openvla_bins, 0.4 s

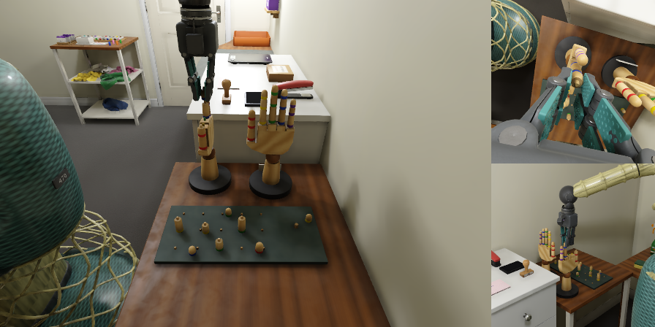R -104 -178 617, -2 81 59, 100 3 -1, 15. Base. Camera 506, 2 -81 -58

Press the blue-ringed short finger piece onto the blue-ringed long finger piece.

128 135 132 128 128 128 1 128 128 128
